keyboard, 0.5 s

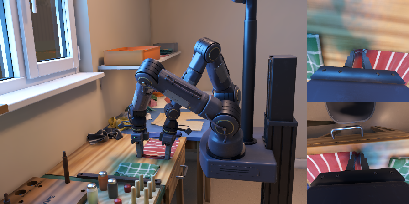R 46 578 1333, -11 99 4, -25 1 -97, 16. L -85 579 1373, 0 100 2, 25 -2 97, 24. Base. Camera 1353, -1 23 97, 100 4 0

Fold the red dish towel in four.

R> d1 w3 x16 L> d1 w5 x19
